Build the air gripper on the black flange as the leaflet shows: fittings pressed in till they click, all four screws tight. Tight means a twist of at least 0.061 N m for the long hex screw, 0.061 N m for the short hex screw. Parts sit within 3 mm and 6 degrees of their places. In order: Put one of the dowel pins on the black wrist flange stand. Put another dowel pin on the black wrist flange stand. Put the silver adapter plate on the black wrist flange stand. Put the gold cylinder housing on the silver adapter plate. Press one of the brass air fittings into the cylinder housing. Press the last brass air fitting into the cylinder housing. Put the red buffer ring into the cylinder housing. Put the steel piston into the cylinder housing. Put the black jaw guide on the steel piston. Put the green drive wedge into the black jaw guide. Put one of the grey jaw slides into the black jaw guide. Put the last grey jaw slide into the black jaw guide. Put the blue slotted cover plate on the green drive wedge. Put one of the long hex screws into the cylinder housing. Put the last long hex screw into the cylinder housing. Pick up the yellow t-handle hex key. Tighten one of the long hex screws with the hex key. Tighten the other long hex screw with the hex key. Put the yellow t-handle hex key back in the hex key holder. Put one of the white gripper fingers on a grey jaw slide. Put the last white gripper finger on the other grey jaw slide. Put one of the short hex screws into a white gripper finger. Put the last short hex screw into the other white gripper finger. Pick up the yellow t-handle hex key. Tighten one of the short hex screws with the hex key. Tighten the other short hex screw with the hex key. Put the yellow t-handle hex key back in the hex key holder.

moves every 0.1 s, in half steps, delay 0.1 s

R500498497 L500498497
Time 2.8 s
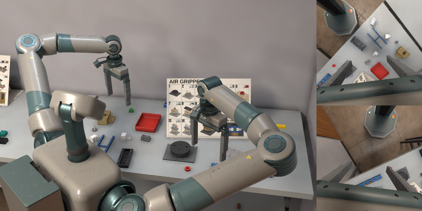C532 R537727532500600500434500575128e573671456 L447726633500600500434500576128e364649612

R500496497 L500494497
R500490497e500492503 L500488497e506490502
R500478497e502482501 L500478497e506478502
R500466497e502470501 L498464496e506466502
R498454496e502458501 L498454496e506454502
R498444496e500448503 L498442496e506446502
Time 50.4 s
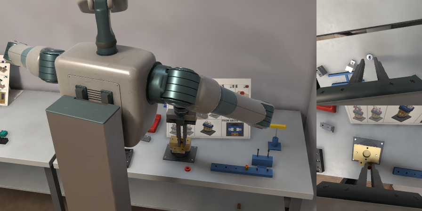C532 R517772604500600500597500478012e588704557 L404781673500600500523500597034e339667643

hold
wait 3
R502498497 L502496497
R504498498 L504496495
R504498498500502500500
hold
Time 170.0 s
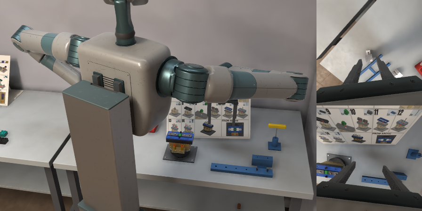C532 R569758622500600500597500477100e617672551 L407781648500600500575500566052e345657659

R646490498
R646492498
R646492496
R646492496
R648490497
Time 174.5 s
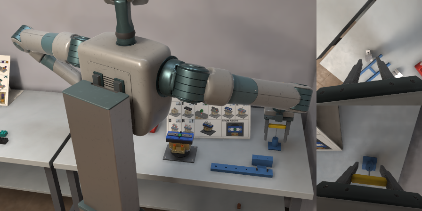C532 R629784622500600500597500476079e616681546 L408781648500600500575500566052e346657659

R498448499
R500436497
R500430497
R494428498499492502500
R468432498499456502500
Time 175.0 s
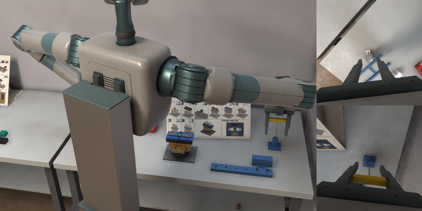C532 R629773622501600500597499477079e619675543 L408781648500600500575500566052e345657659

R438438497499414502500
R404450496500376500500
R378462496500356500500
R363472493499346502500e502478514
R357476494499342502500
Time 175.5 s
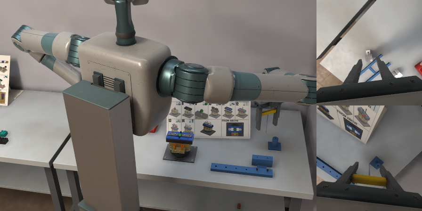C532 R612764622501600501586499551079e621669541 L408781648500600500575500566052e345657659

R354478494499342502500
R354478494499340502500
R354478494499340502500
R354478494497340500500e482482565
R356478496497340500500e479478572
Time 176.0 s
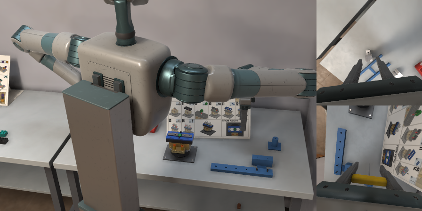C532 R580759622501600501483500598079e620666549 L408781648500600500575500566052e345657659

R356478496497340500500e472480580
R355478493499340502500e467480584
R355478493499340502500e461476591
R355478493500340500500e453472598
R357478494500342500500
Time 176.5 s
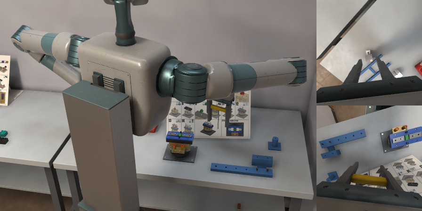C532 R554756621500600500408500540079e613661566 L407781648500600500575500566052e345657659

R357478494500342500500
R356480496499340502500
R355478493499340502500
R361482495500348500500
R388496493500380500500
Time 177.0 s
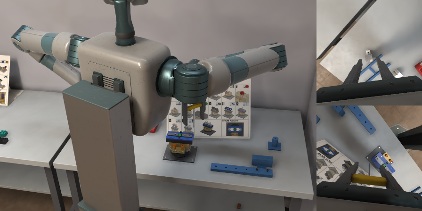C532 R526752621500600500422500437079e599656587 L407781648500600500575500566052e346657659

R424512493500420500500
R458516495500458500500
hold
hold
hold
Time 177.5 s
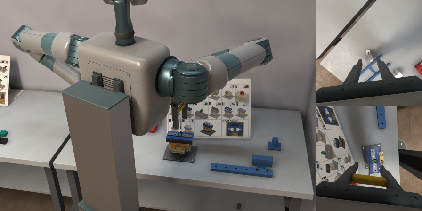C532 R516754621500600500449500414079e591657594 L408781648500600500575500566052e346657659

hold
hold
R502508497
R504518495
R505522494
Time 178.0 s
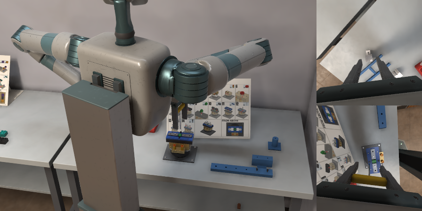C532 R516755621500600500449500414079e591658594 L407781648500600500575500566052e346657659

R504520495500508500500
R501514496500548500500
R500508497500596500500
R500504497502634501500
R500504497502652501500
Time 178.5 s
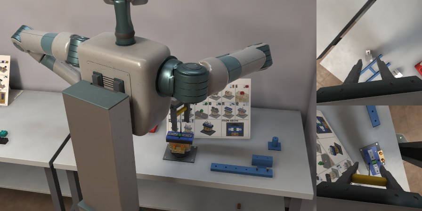C532 R516758620501600500420500440079e592664593 L407781648500600500575500566052e346657659

R500500497502658501500e509554476
R500500497502660501500
R500500497502662501500
R500500497502662501500
R501500498502662501500
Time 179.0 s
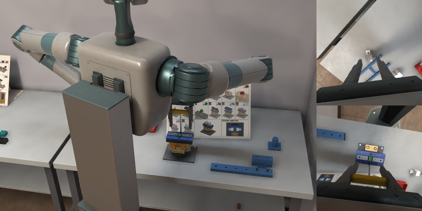C532 R516758620501600500410501543079e593675588 L407781648500600500575500566052e346657659

R501500498502662501500
R501500498502662501500
R501500498502664501500
R501500498502662501500
R501500498502662501500
